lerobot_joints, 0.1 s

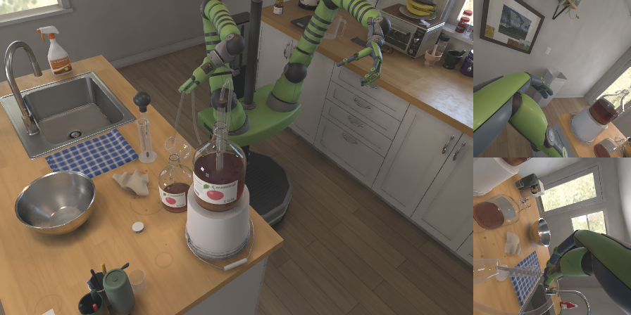R joints 41 -44 24 127 -60 80 38, 159 -492 340, -55 -36 -76, 42 -90 12, 0, tips 14 32 147, 21 41 140, 5 51 145. L joints -32 3 -11 97 40 41 3, 530 -2 441, -16 -85 -50, -98 20 -3, 118, tips 15 27 141, 23 -110 144, 6 -110 144. Torso joints 393. Camera 1195 -1095 1125, -55 47 -69, 61 79 5
{"right_j1.pos": 40.8, "right_j2.pos": -44.3, "right_j3.pos": 23.8, "right_j4.pos": 126.8, "right_j5.pos": -60.1, "right_j6.pos": 80.1, "right_j7.pos": 37.8, "right_grip.pos": 0, "right_thumb_x.pos": 13.7, "right_thumb_y.pos": 32.3, "right_thumb_z.pos": 146.6, "right_index_x.pos": 21.4, "right_index_y.pos": 41.1, "right_index_z.pos": 139.9, "right_middle_x.pos": 5.3, "right_middle_y.pos": 51.0, "right_middle_z.pos": 144.7, "left_j1.pos": -32.0, "left_j2.pos": 2.6, "left_j3.pos": -11.4, "left_j4.pos": 97.1, "left_j5.pos": 39.6, "left_j6.pos": 41.4, "left_j7.pos": 3.3, "left_grip.pos": 100, "left_thumb_x.pos": 15.1, "left_thumb_y.pos": 27.5, "left_thumb_z.pos": 140.9, "left_index_x.pos": 23.2, "left_index_y.pos": -110.2, "left_index_z.pos": 143.8, "left_middle_x.pos": 6.1, "left_middle_y.pos": -110.3, "left_middle_z.pos": 143.7, "t1.pos": 393.2}

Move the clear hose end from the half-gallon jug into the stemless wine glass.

{"right_j1.pos": 38.8, "right_j2.pos": -50.6, "right_j3.pos": 21.7, "right_j4.pos": 135.5, "right_j5.pos": -61.0, "right_j6.pos": 74.9, "right_j7.pos": 44.1, "right_grip.pos": 0, "right_thumb_x.pos": 17.2, "right_thumb_y.pos": 63.3, "right_thumb_z.pos": 141.6, "right_index_x.pos": 19.9, "right_index_y.pos": 33.4, "right_index_z.pos": 135.4, "right_middle_x.pos": 5.1, "right_middle_y.pos": 35.6, "right_middle_z.pos": 138.0, "left_j1.pos": -32.0, "left_j2.pos": 2.6, "left_j3.pos": -11.4, "left_j4.pos": 97.2, "left_j5.pos": 39.6, "left_j6.pos": 41.3, "left_j7.pos": 3.3, "left_grip.pos": 100, "left_thumb_x.pos": 15.1, "left_thumb_y.pos": 27.5, "left_thumb_z.pos": 140.9, "left_index_x.pos": 23.2, "left_index_y.pos": -110.2, "left_index_z.pos": 143.8, "left_middle_x.pos": 6.1, "left_middle_y.pos": -110.3, "left_middle_z.pos": 143.7, "t1.pos": 393.2}
